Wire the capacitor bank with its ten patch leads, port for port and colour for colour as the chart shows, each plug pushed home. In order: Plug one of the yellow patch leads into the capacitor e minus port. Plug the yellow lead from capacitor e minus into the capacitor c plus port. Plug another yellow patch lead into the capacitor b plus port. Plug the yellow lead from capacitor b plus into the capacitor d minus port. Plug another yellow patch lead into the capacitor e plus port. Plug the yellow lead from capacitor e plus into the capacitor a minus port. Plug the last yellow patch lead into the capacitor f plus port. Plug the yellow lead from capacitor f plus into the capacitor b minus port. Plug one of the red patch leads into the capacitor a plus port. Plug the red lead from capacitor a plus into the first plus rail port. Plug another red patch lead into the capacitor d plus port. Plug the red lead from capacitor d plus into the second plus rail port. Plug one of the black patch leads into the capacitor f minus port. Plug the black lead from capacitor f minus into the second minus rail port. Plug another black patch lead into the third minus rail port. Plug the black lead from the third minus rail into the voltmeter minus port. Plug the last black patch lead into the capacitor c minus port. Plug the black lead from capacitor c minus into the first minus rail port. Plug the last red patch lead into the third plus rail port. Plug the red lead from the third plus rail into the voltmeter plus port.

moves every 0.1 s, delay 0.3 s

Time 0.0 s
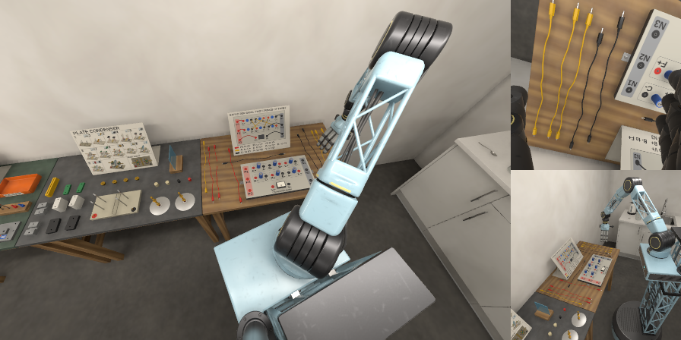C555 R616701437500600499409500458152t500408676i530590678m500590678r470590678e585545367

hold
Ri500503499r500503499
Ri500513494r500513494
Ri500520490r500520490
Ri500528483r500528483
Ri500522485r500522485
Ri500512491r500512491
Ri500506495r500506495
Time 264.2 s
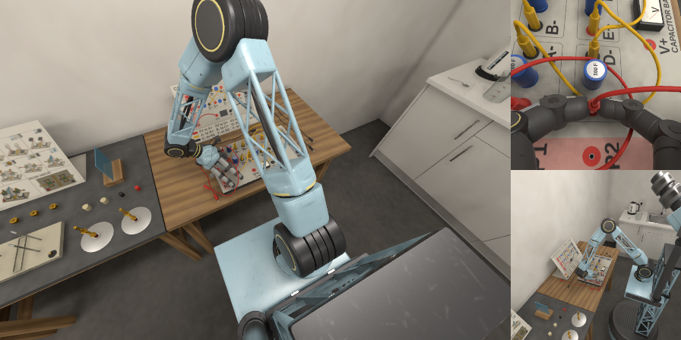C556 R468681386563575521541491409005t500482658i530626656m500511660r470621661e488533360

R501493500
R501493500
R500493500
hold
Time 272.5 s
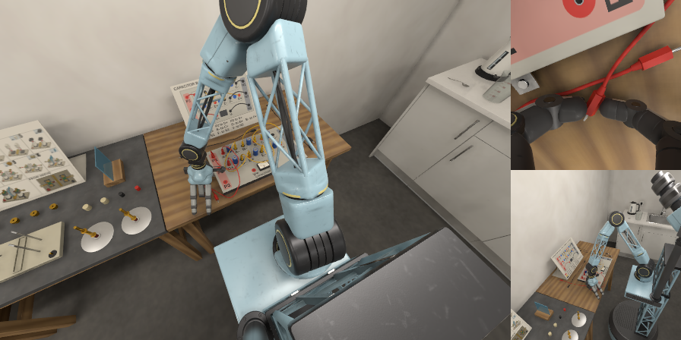C555 R442691357494600493504494400012t500479657i530625657m500514661r470625657e503522354

Ri500492506m500492496r500493506
R500498499t500503500i500492506m500496499r500492506
R500493499t500502501i500492506m500499501r500492506
R500486499t500503500i500494504m500498500
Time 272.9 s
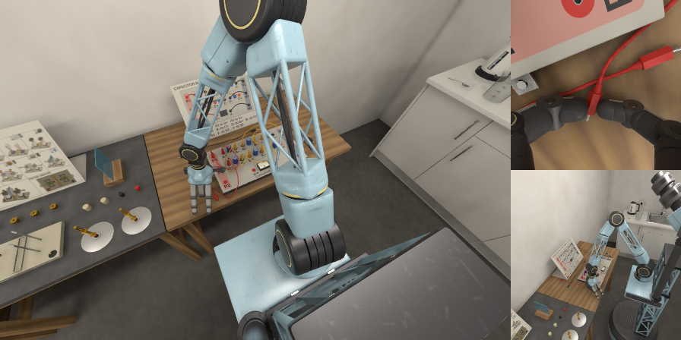C555 R442691356494600493504493400007t500480656i530619661m500510658r470620661e503522354

R498480499t500504499i500494504m500496499r500495503
R490481497t500504499i500494504m500495498
R477488492t500504499i500494504m500494498r500496502
R466496488499501500500t500505498i500494503m500492497r500494503
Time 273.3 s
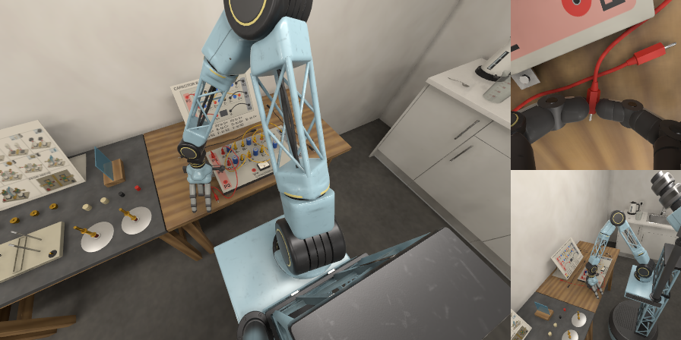C555 R441686356494600493504493400006t500481657i530610668m500510659r470611668e506519352

R461501487t500506498i500494503m500491496r500492504
R467507489t500506497i500494503m500490495r500492504
R479514493t500507497i500495503r500493504
R490518496i500495503r500495503
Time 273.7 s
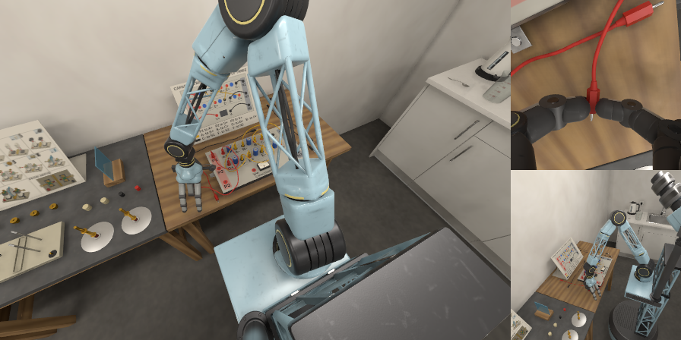C555 R431683353494600492503493400005t500482657i530603672m500510660r470605671e503519350

R498516499
R500510500i500497501r500497501
R500505500
hold
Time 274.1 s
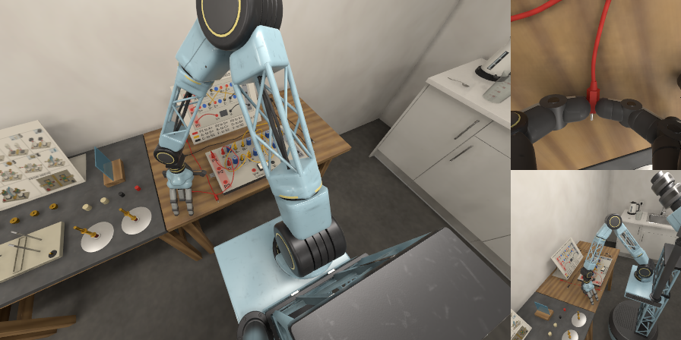C555 R423690350495600492503492400004t500482658i530598675m500510660r470597675e492525353

hold
hold
Rt500503498i500498501m500495497
Rt500499500i500500501m500499500
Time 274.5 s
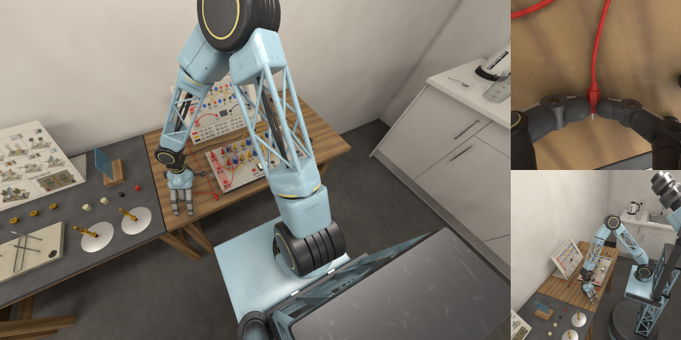C555 R423690350495599490503490401004t500482658i530599674m500509660r470596675e493526355

Ri500500501m500501500
Rt500499500i500499500
Rt500499500m500501500
Rt500498500m500502500
Rt500494500i500499501m500506500r500502499
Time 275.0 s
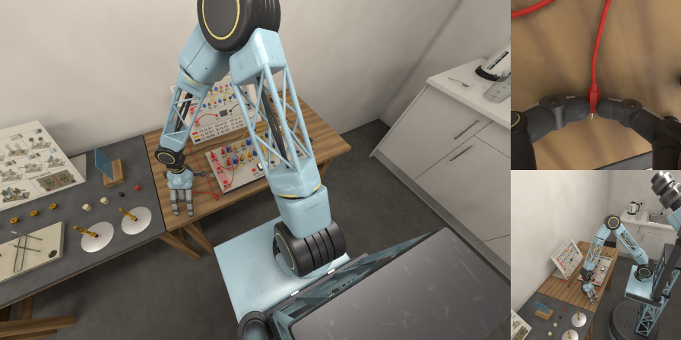C555 R423690350495599490503490401005t500482658i530601674m500510661r470596675e493526355

R501502500t500490500i500507496m500513499r500514493
Rt500490501i500514492m500512500r500523487
Rt500495500i500523484m500508500r500521487
Ri500520485r500515488
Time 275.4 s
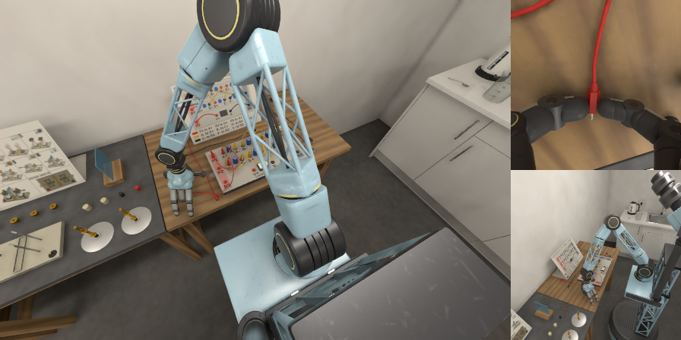C555 R423690350495599490503491400010t500479658i530601672m500513661r470596675e493526355

Rt500498502i500510492r500507494
Rt500498502i500502498
Ri500499501r500503497
R500497500r500503497
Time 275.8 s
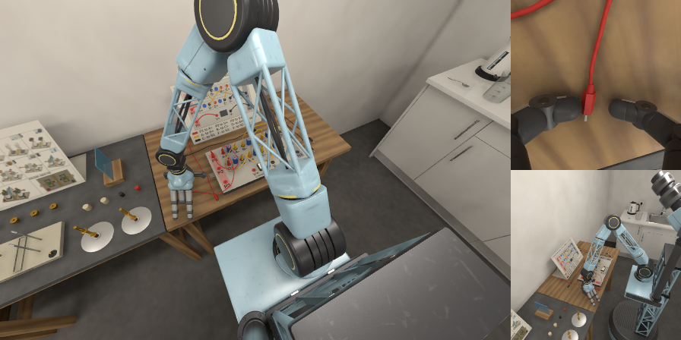C555 R423691350494600492503492400028t500473657i530623659m500524660r470619662e492526354

R500491500r500503497
R501484500t500500501
R501478500500501501500t500502500
R503475500500501503500t500502499r500505496
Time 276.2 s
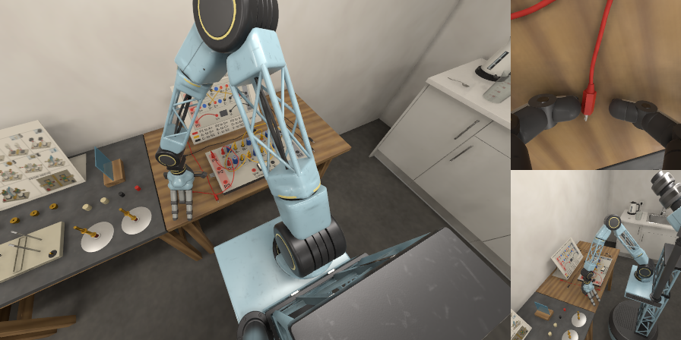C555 R423690350494600492503493400029t500471658i530625657m500524660r470620661e493525352

R507473500500501507500t500502499
R509475501500500509500r500503497
R508480501499500509500
R504488500499500506500
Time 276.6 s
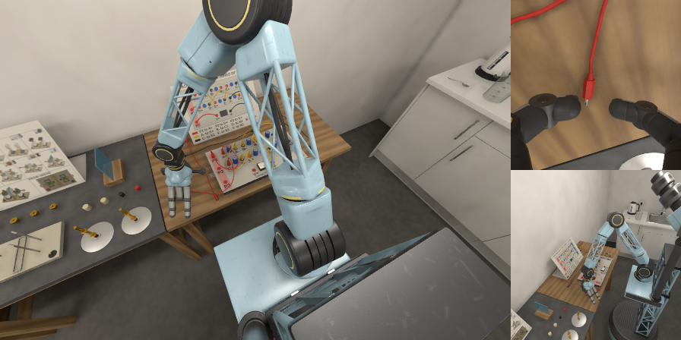C555 R424681350491599493502493400028t500473658i530625657m500524660r470623658e502518348

R502495500
R500499500
hold
hold
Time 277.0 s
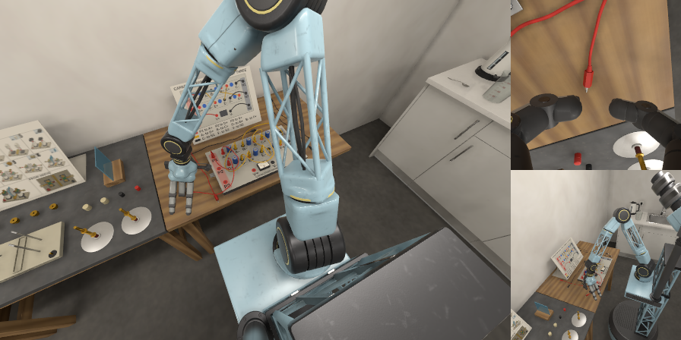C555 R426674350481598493503493400028t500473658i530625657m500524660r470625657e510515346

hold
R503506500500502500500t500502500m500498500
R506514501500504500500t500505500m500495500
R510524502500506500500
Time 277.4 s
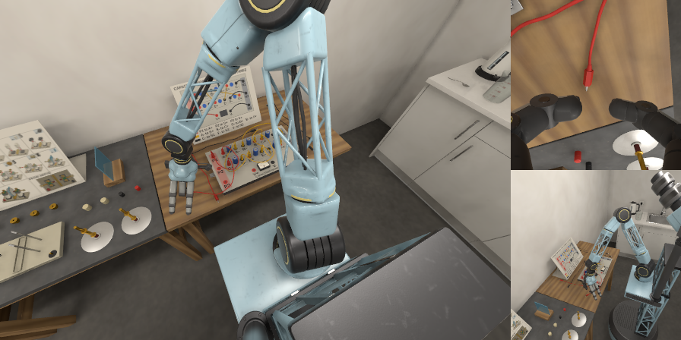C555 R426673350481598492503493400028t500473658i530625657m500524660r470625656e511515347

R512530502500507500500t500502499m500497499r500499501
R510530501500506500500t500506497i500497503m500490495r500494505
R505526500t500501500i500500499m500499500r500500501
R501519500t500501499i500499500m500496499r500499501
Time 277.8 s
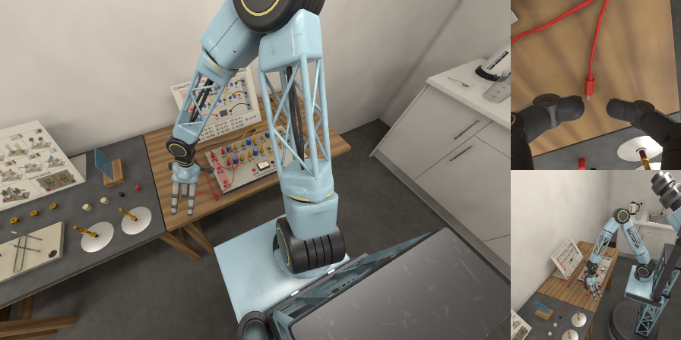C555 R429679351480598493498493400021t500477658i530625657m500520660r470625656e508516348

R500513500t500499501i500502498m500504502r500503498
hold
hold
Rt500500502m500499501
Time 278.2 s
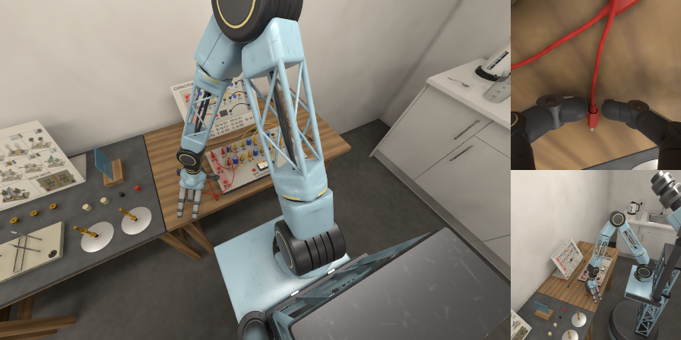C555 R431691351480598494492492401013t500479657i530623658m500516659r470623658e499521350

Rt500504502m500496501
Rt500504501
R501502499t500504501m500495500
Rt500503501m500495500
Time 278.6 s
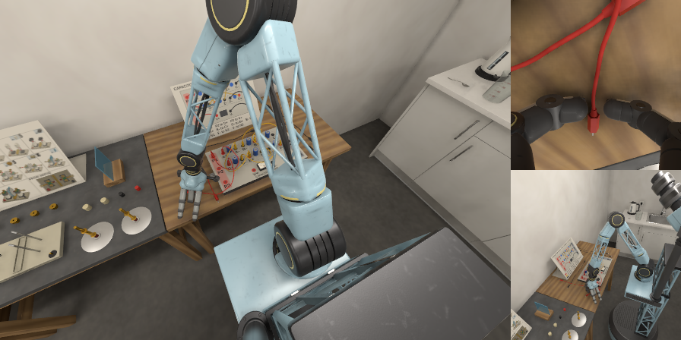C555 R431691351480598495492493401016t500479657i530625657m500518660r470624658e498520350

Rt500503501m500495500
Rt500503501m500495500
Rt500503501m500495500
Rt500503501
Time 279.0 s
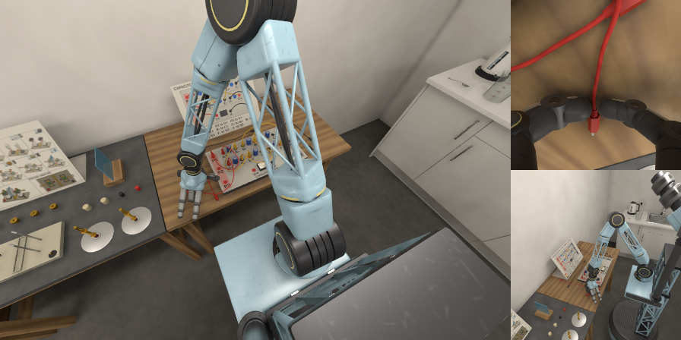C555 R431691351480598495493493401005t500484657i530625657m500512660r470623658e498520350

R500502499t500503501m500496500
Rt500504501m500494500
Rt500501500
Rt500505497i500497503m500490494r500499500
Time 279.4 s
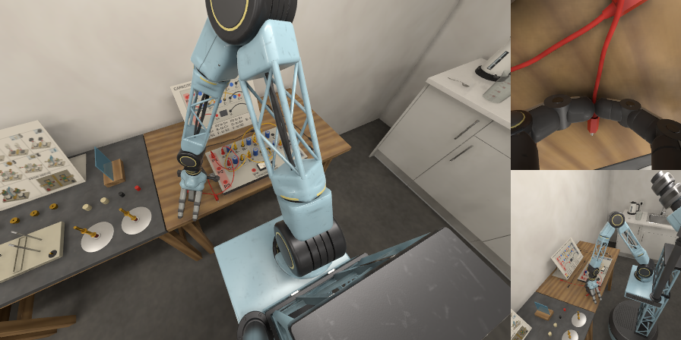C555 R431691351480598495493493401000t500487657i530625657m500508661r470623658e498520350

Rt500512493i500493506m500481487r500496503
R500502500t500516490i500493506m500475481r500493506
R500496500t500516490i500492506r500493505
R501488499i500492506r500495504
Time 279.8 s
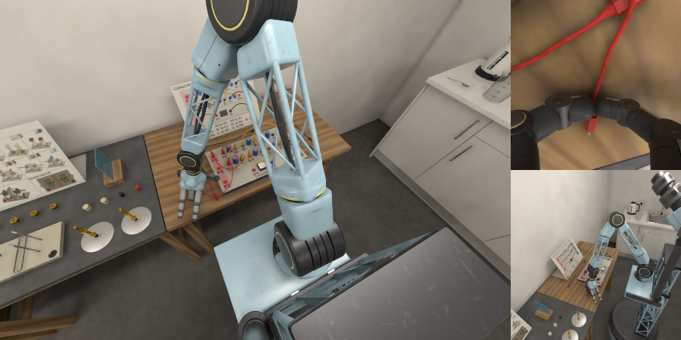C555 R431691351480598495492493401000t500487658i530624658m500507661r470621660e498520350

R502476500t500514491i500492506m500477484r500495504
R503468500t500511493i500492505m500482488r500492505
R503470500t500508495i500492505m500486491r500494504
R503479499t500510494i500492505m500483489r500498501
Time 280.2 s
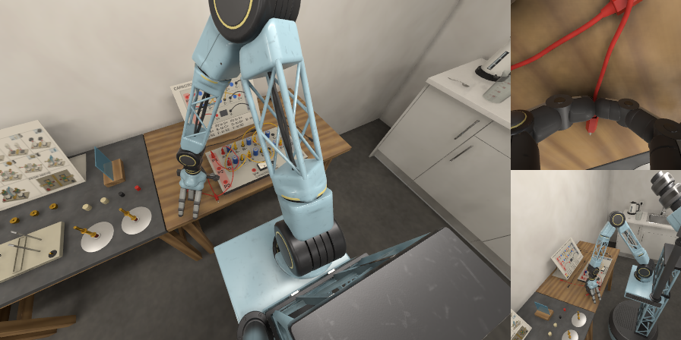C555 R431688351480598494492493401000t500488658i530614666m500507661r470612667e503518348

R501489500t500512493i500492505m500481487r500504497
Rt500511493i500492504m500482488
Rt500508496i500494503m500487492r500504497
Rr500505497
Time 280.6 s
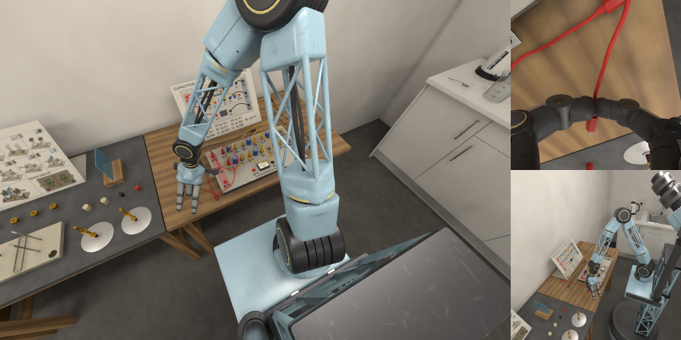C555 R432677351480598495492493401000t500487658i530604672m500507661r470603674e511513345

Rt500508495i500496501r500506496
Ri500497501
hold
Ri500514493r500506496
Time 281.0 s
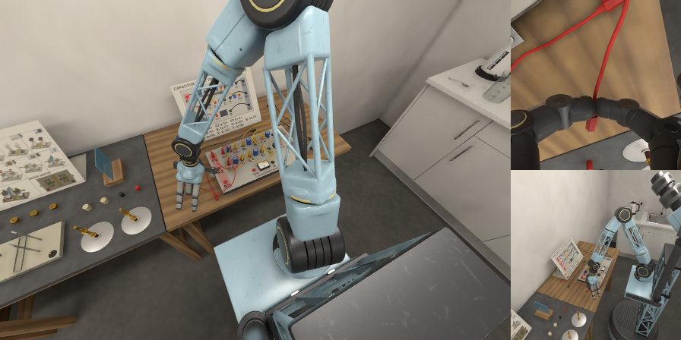C555 R432677351480598494492493401000t500487659i530598675m500507661r470601674e512514345

Ri500515492r500506496
Ri500515491
Ri500514490r500506496
Ri500514490
Ri500512491
